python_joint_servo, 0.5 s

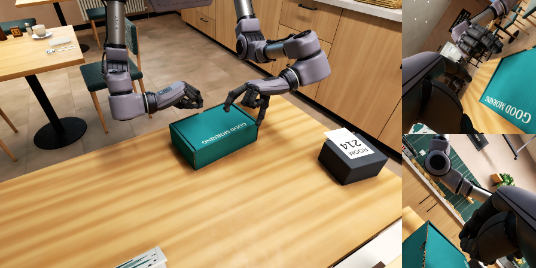R joints 14 14 101 100 -90 -78, 458 -95 135, 12 74 -66, -20 67 72, 0, tips 15 43 122, 21 53 126, 5 50 126, -12 41 60, -27 39 54. L joints 38 -5 78 67 -102 -88, 575 6 147, 18 -56 -81, 36 80 -48, 90, tips 15 6 124, 25 -99 126, 5 -99 125, -11 -41 66, -27 -38 60. Torso joints 438. Base. Camera 1070 -283 567, -72 23 -66, 34 94 -4
right.servo_j([0.242, 0.250, 1.770, 1.743, -1.579, -1.369])
right.gripper.move(0.000)
right.move_thumb(0.015, 0.043, 0.122)
right.move_index(0.021, 0.053, 0.126)
right.move_middle(0.005, 0.050, 0.126)
right.move_ring(-0.012, 0.041, 0.060)
right.move_little(-0.027, 0.039, 0.054)
left.servo_j([0.659, -0.096, 1.355, 1.176, -1.775, -1.545])
left.gripper.move(0.090)
left.move_thumb(0.015, 0.006, 0.124)
left.move_index(0.025, -0.099, 0.126)
left.move_middle(0.005, -0.099, 0.125)
left.move_ring(-0.011, -0.041, 0.066)
left.move_little(-0.027, -0.038, 0.060)
torso.move(0.438)
base.move(0.000, 0.000, 0.000)

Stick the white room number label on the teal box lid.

right.servo_j([0.239, 0.247, 1.773, 1.740, -1.579, -1.369])
right.move_thumb(0.015, 0.044, 0.122)
right.move_index(0.021, 0.051, 0.125)
right.move_middle(0.005, 0.049, 0.125)
right.move_ring(-0.012, 0.041, 0.059)
right.move_little(-0.028, 0.039, 0.054)
left.servo_j([0.656, -0.092, 1.360, 1.179, -1.778, -1.543])
left.gripper.move(0.089)
left.move_thumb(0.015, 0.005, 0.125)
left.move_index(0.025, -0.099, 0.125)
base.move(-0.021, 0.098, 0.017)
